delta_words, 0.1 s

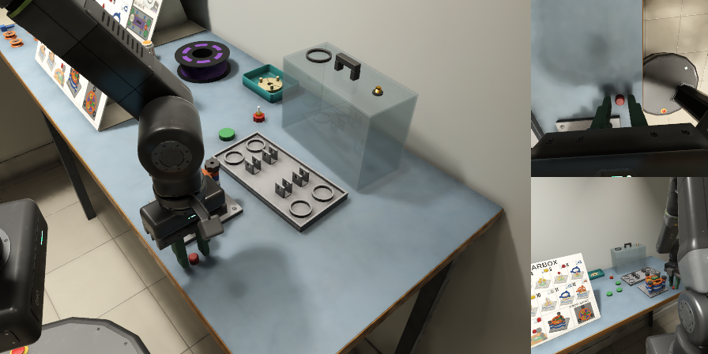R -118 545 418, -1 100 0, -78 0 -62, 27. Base. Camera 567, -1 68 73, 100 1 0

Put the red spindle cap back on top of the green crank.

R down 7 B500500500
